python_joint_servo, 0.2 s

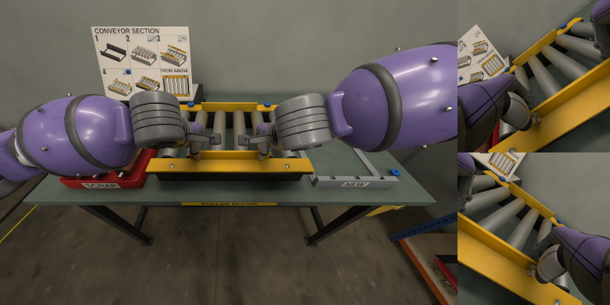R joints 142 40 -117 131 52 -73 101, 480 -92 119, 4 0 -100, 100 -1 4, 0, tips 15 39 123, 24 53 125, 6 53 125, -10 43 56. L joints 103 43 -75 130 43 -95 79, 481 88 121, 3 1 -100, -100 1 -3, 0, tips 15 -39 124, 24 -53 125, 7 -53 125, -10 -43 56. Torso joints 368. Base. Head 0 47. Camera 185 0 446, 68 0 -73, 0 -100 0
right.servo_j([2.470, 0.705, -2.043, 2.284, 0.907, -1.265, 1.760])
right.gripper.move(0.000)
right.move_thumb(0.015, 0.039, 0.123)
right.move_index(0.024, 0.053, 0.125)
right.move_middle(0.006, 0.053, 0.125)
right.move_ring(-0.010, 0.043, 0.056)
left.servo_j([1.805, 0.743, -1.301, 2.270, 0.759, -1.664, 1.371])
left.gripper.move(0.000)
left.move_thumb(0.015, -0.039, 0.124)
left.move_index(0.024, -0.053, 0.125)
left.move_middle(0.007, -0.053, 0.125)
left.move_ring(-0.010, -0.043, 0.056)
torso.move(0.368)
base.move(0.000, 0.000, 0.000)
head.move(-0.001, 0.821)

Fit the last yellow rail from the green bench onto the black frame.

right.servo_j([2.461, 0.704, -2.045, 2.283, 0.897, -1.265, 1.766])
right.move_thumb(0.025, 0.090, 0.085)
right.move_index(0.017, 0.026, 0.109)
right.move_middle(0.003, 0.026, 0.105)
left.servo_j([1.797, 0.744, -1.306, 2.271, 0.750, -1.660, 1.373])
left.move_thumb(0.025, -0.089, 0.085)
left.move_index(0.016, -0.024, 0.108)
left.move_middle(0.003, -0.025, 0.105)
